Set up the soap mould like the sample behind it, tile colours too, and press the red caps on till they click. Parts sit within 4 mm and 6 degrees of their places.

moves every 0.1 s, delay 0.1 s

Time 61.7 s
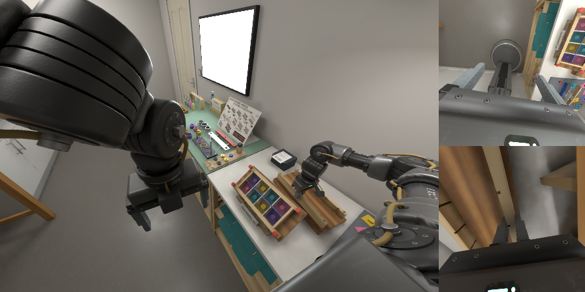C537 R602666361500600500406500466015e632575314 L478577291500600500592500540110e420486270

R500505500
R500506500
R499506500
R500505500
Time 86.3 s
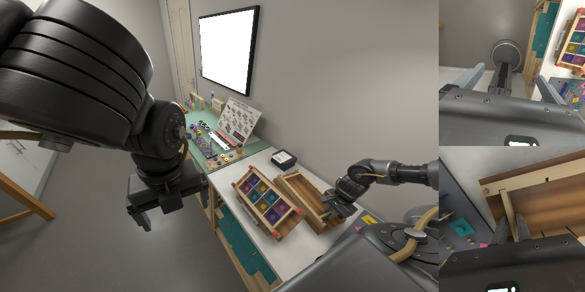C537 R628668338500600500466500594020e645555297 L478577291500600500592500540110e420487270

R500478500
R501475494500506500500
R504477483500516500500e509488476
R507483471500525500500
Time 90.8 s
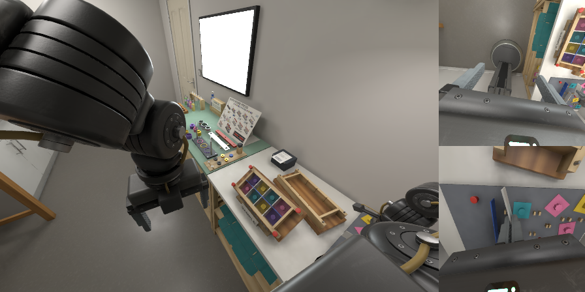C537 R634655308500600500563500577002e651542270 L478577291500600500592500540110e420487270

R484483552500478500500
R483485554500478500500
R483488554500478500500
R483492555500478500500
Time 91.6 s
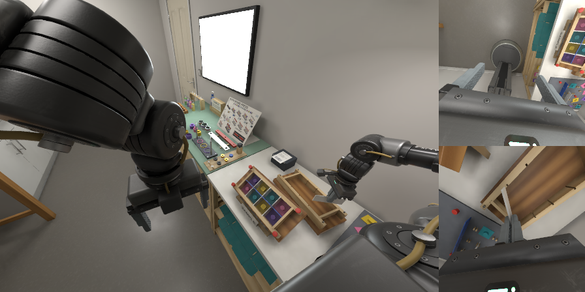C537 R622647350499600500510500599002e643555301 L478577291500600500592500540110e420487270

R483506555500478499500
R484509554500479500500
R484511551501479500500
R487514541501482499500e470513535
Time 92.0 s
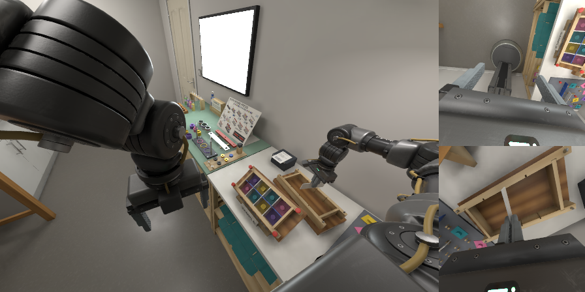C537 R615650373499600499478501598002e631565318 L478577291500600500592500540110e420487270

R491515529501486499500
R496514515501492499500
R499511505
R501507500
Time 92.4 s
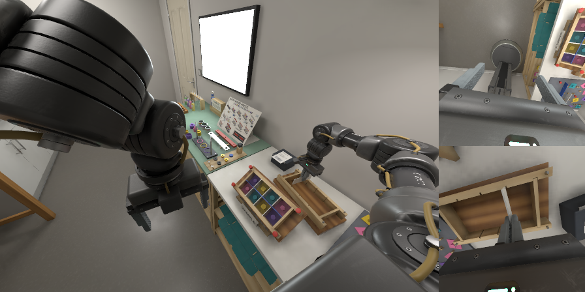C537 R612655381500600500466500594002e625568325 L478577291500600500592500540110e421486270

hold
hold
hold
hold
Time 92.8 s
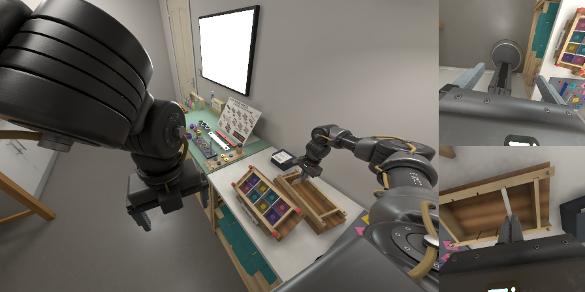C537 R612656381500600500466500594002e624568325 L478577291500600500592500540110e420487270

R500501499
R500503499
R500504499
R499504500
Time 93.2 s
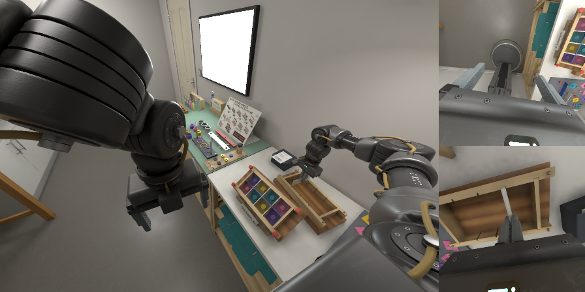C537 R612657381500600500466500594002e624568325 L478577291500600500592500540110e420487270

R499505500500501500500
R499506500
R500506500
R500505500
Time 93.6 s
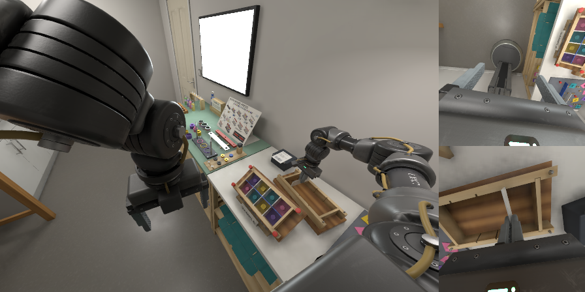C537 R612659381500600500466500594002e624569326 L478577291500600500592500540110e420487270

R500505500
R500506500
R500506500
R500506500
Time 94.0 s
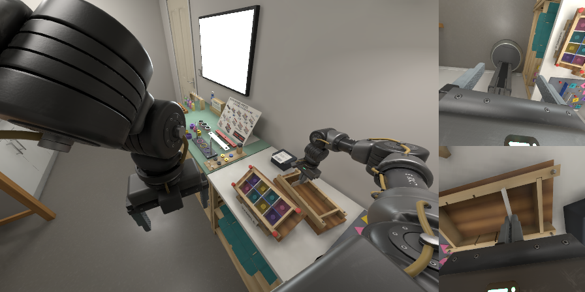C537 R612662381500600500467500594002e623570326 L478577291500600500592500540110e420487270

R500505500
R500506499
R500506499
R500506500
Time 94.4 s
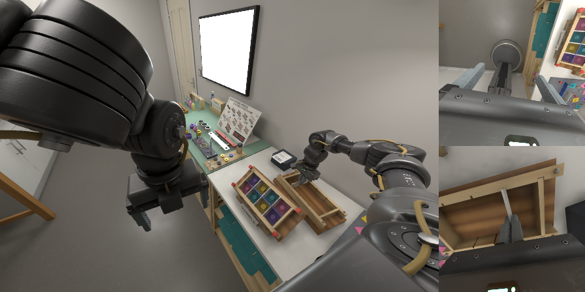C537 R612664381500600500466500594002e623571326 L478577291500600500592500540110e420487270

R500505500
R500505500
R499506500
R499506500
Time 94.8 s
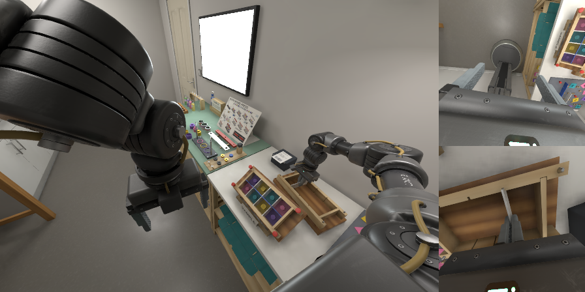C537 R612666381500600500467500594002e622573327 L478577291500600500592500540110e420487270

R499506500
R500506500
R500506500
R500505500
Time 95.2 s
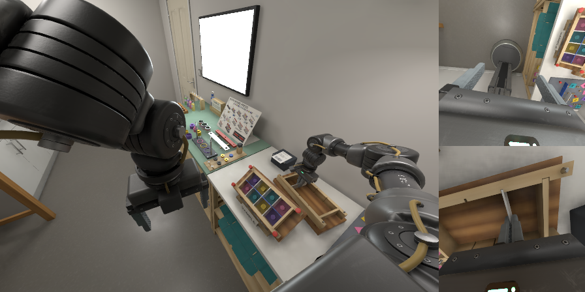C537 R612669381500600500466500594002e621574327 L478577291500600500592500540110e420487270

R500500500
hold
hold
hold
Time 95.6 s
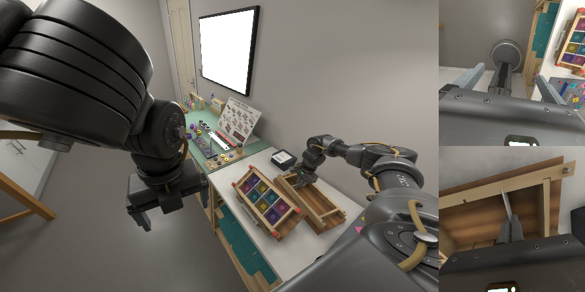C537 R612669381500600500466500594002e621574327 L478577291500600500592500540110e420487270

hold
hold
R500500500500500500512
hold
hold
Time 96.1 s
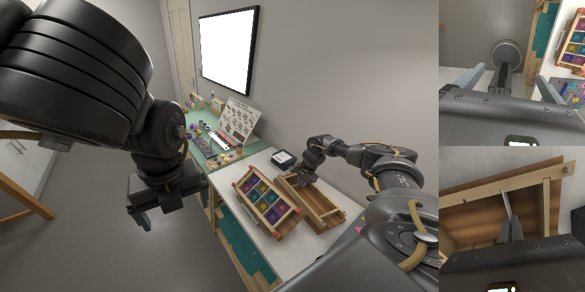C537 R612669381500600500466500594014e621574327 L478577291500600500592500540110e420487270

hold
R500499499
R500495499
R500490499
R500482500
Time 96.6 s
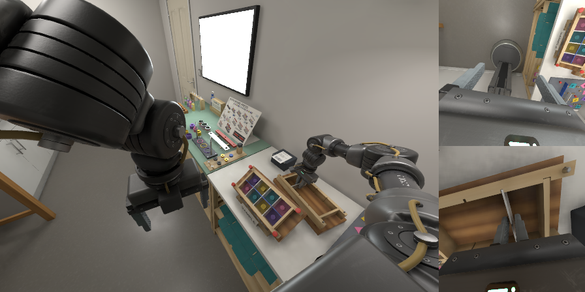C537 R612668381500600500466500594014e622573326 L478577291500600500592500540110e420487270

R500477499
R505474488500505500500
R512476473500512500500
R520483458500517500500
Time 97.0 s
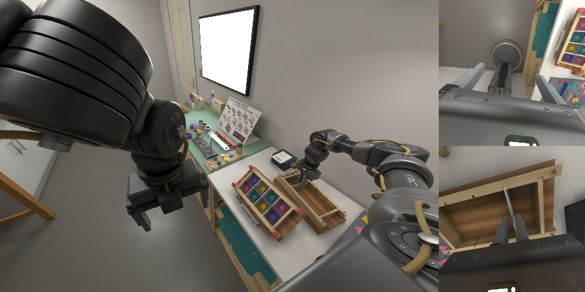C537 R614659378500600500470500595014e628568321 L478577291500600500592500540110e421487270

R524490450500519500504
R525497446500519501500
R525500445499520501500
R524501446499520501500
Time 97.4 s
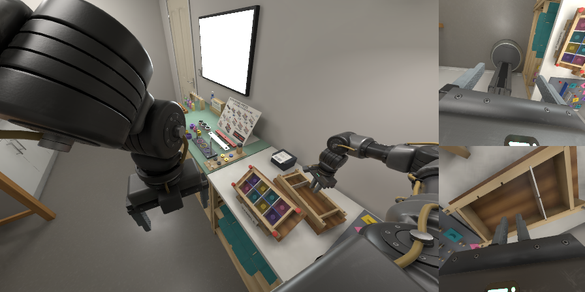C537 R622656360500600501494499600018e640559306 L478577291500600500592500540110e420487270

R525501446499520500500
R525501446500520500500
R525501446500519500500e514474461
R526502446500519500500
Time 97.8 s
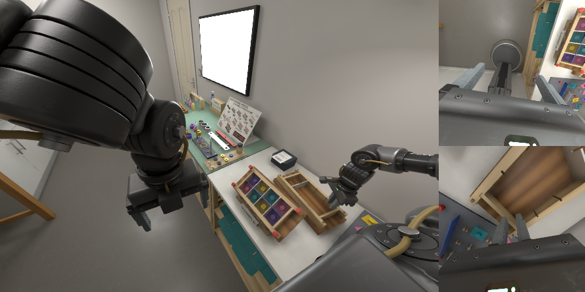C537 R633657336500600500524500597018e647548291 L478577291500600500592500540110e420487270

R525502446500520501500
R525502446500520500500
R525501446500520500500
R525501447500519500500e503482466
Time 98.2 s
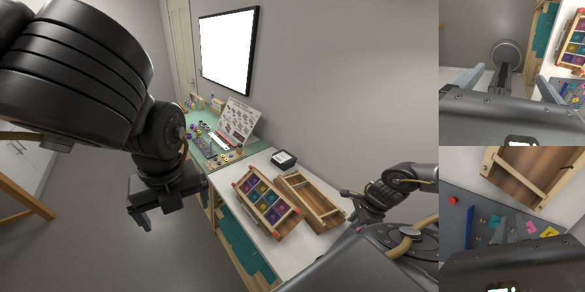C537 R641658318500600500546500589018e649540277 L478578291500600500592500540110e420487270

R526501446500519500500e502485465
R525502446500520500500e501487466
R525502446500520500500e500488467
R525504447500520500500e500493467
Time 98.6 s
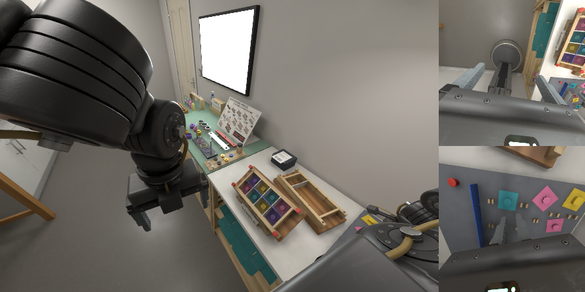C537 R652658295500600500570500572018e650534264 L478577291500600500592500540110e420486270

R524506448500519500500e500498468
R520510457500516500500e501505475
R515513468500513500500
R508514483500508500500
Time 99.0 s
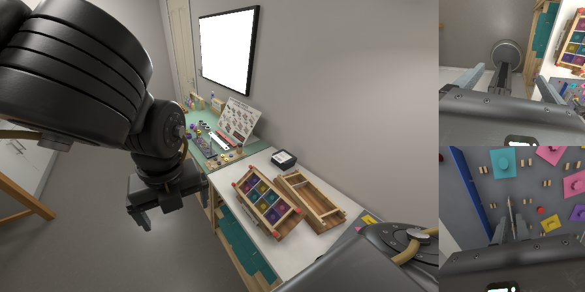C537 R660662279500600500584500555018e650535254 L478577291500600500592500540110e420487270

R504512492
R501508499
hold
hold
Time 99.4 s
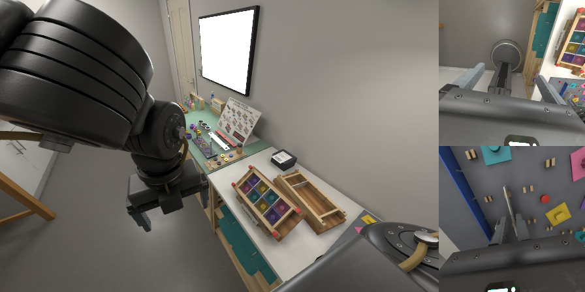C537 R661666276500600500586500552018e651538254 L478578291500600500592500540110e420487270

hold
hold
R499508500
R499517500
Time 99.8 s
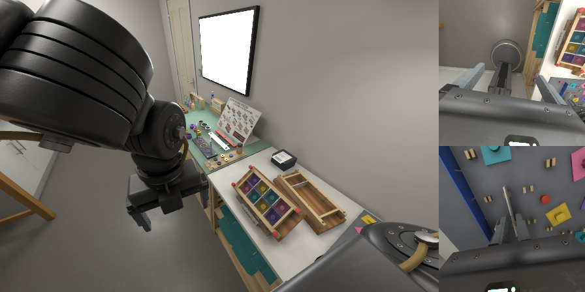C537 R661666277500600500586500552018e651539255 L478578291500600500592500540110e420487270

R500523501
R500521501
R500514500
hold
